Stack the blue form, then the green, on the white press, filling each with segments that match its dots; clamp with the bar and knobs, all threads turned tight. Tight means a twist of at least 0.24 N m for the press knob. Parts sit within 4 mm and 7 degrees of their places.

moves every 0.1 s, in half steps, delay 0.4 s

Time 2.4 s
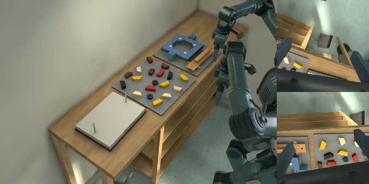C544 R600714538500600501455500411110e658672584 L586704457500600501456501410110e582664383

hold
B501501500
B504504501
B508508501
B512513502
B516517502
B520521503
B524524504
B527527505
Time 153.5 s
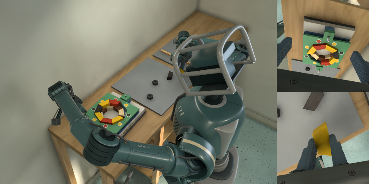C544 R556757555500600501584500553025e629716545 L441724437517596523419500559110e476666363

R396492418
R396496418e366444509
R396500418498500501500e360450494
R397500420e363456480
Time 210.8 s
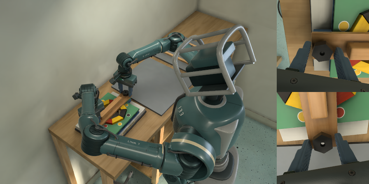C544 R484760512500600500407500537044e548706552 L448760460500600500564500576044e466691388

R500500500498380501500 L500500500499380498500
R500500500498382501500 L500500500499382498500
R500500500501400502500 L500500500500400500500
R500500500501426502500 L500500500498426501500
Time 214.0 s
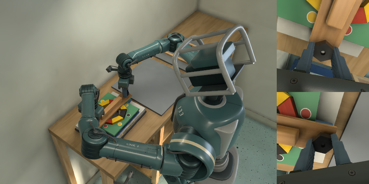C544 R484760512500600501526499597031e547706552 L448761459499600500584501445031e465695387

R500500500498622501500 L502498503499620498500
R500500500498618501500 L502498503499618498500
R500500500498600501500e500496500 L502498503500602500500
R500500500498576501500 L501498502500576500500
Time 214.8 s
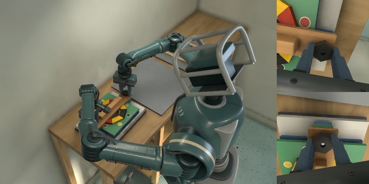C544 R484761512501600500593500462031e547706552 L448761460500600500435500424031e465698387

R500500500498500501513 L501498502500500500513
hold
hold
R500500500500500500500
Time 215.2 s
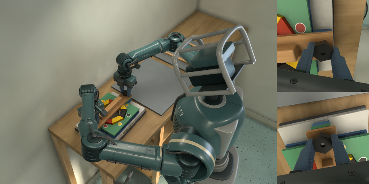C544 R484761512500600500583500445031e547706552 L448761460500600500421500438031e465699387

R500500500500490500500 L499502498499490498500
R500500500500468500500 L499502498499468498500
R500500500500440500500 L502502499500440500500
R500500500501410502500 L502500499500410500500
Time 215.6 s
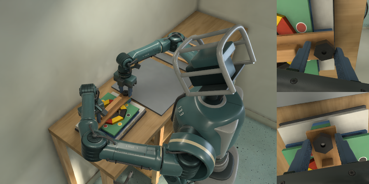C544 R484761512500600500583500445044e548706552 L448760460500600501421500438044e465698387

R500500500501392502500 L500498500500392500500
R500500500500382500500 L500500500500382500500e501490504
R500500500500380500500 L500500500500378500500
R500500500498380501500e501492502 L500500500500378500500
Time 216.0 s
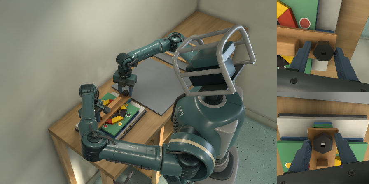C544 R484761512500600500596500473044e548706552 L448761460500600500444500417044e465698387

R500500500498378501500 L500500500500380500500
R500500500501378502500 L500500500499380498500
R500500500501380502500 L500500500499380498500e502486503
R500500500500380500500 L500500500498380501500
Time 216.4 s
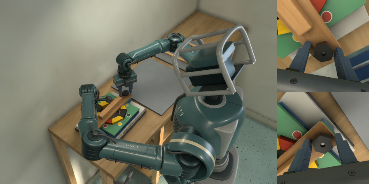C544 R484761512500600500584500554044e547707552 L448761460500600500526500403044e465697387

R500500500498382501500 L500498500498382501500
R500500500498380501500 L500500500500380500500
R500500500501378502500 L500500500500378500500
R500500500501380502500 L500500500500380500500
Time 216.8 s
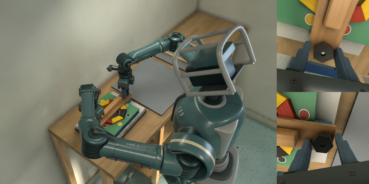C544 R484761512500600500512500599044e548706552 L448761460500600500591500458044e465695387

R500500500500380500500e501494502 L500500500500380500500
R500500500500380500500 L500500500498380501500e503486505
R500500500500380500500 L500500500498380501500
R500500500498378501500 L500500500500378500500
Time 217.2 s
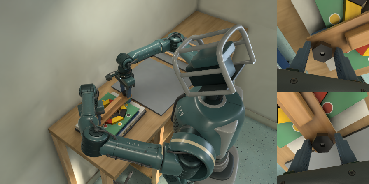C544 R484761512500600500432500573044e548707552 L448761460500600500591500542044e466693388

R500500500498380501500 L500500500500380500500
R500498500501382502500 L500500500500380500500e505482504
R500500500501380502500 L500500500500380500500
R500500500500380500500 L500500500500382500500
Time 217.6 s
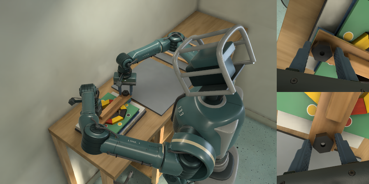C544 R484761512500600500400500494044e548706552 L448761460500600500526500597044e466691389

R500500500500388500500e501494502 L500500500500388500500
R500500500500412500500 L500500500500410500500
R500500500500442500500 L500500500499442498500
R500500500500470500500 L500500500499472498500
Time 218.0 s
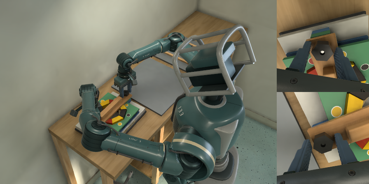C544 R484761512500600500440500420044e548706552 L448761460500600500443500582044e467687389

R500500500500490500460 L500500500500490500460
R500500500500500500460 L500500500500500500460
R500500500500502500460 L500500500500502500461
hold
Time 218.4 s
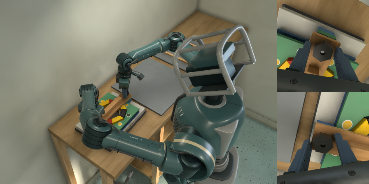C544 R484761512500600500493500400044e548706552 L448761460500600500408500538044e468685390

hold
hold
R498500501500510500500 L500500500500508500500
R498500501500532500500 L500500500500532500500
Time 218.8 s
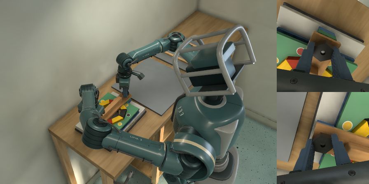C544 R484761512500600500494500400031e548706552 L448761460500600500407500537031e468685390

R498500501500560500500 L500500500500560500500
R498500501500590500500 L500500500500590500500
R498500501500612500500 L498500501500610500500
R498500501500620500500 L498500501500618500500e498508497
R498500501499622498500 L498500501500620500500
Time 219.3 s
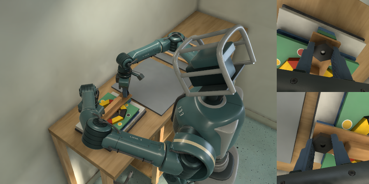C544 R484761512500600500484500401031e548706552 L448761460500600500411500546031e468686390

R498500501499618498500 L498500501502620499500
R500500500499618498500e497494499 L498500501502620499500
R500500500499620498500 L497500502502620499500
R501500502499620498500 L498500504502620499500
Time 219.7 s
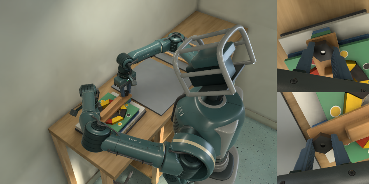C544 R484761512499600500422500438031e548706552 L448761460500600500465500594031e467688389

R501500502499620498500 L498500504502620499500
R501500502499620498500 L498500504502620499500
R500500500497620499500 L498500504502620499500e499506498
R500500500497620499500 L499500506502620499500
